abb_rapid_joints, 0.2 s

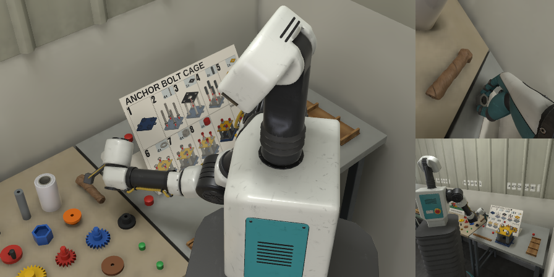R joints 18 20 59 -21 -59 41, 462 -513 18, -22 -24 -95, 73 -68 0, 26, tips 14 26 125, 20 67 127, 7 67 125, -10 40 66, -21 39 59. Torso joints 456. Base. Camera -23 662 1237, 14 -74 -66, -99 -17 -2
MoveAbsJ [17.9,19.6,58.5,-20.6,-58.8,41.4], vmax, fine, tool0;
g_MoveTo 26.2;
Set_thumb [13.9,26.0,124.6];
Set_index [19.9,67.3,127.1];
Set_middle [6.6,67.2,124.8];
Set_ring [-10.1,40.1,65.7];
Set_little [-21.3,39.1,59.5];
Set_torso [455.8];
Set_base [0.0,0.0,0.0];

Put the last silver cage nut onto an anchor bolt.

MoveAbsJ [16.3,20.3,65.0,-18.2,-62.4,37.1], vmax, fine, tool0;
g_MoveTo 10.5;
Set_thumb [13.9,41.0,120.6];
Set_index [20.1,64.1,126.4];
Set_middle [5.6,58.2,122.7];
Set_little [-21.1,39.1,59.5];
Set_base [-0.1,-0.1,0.0];
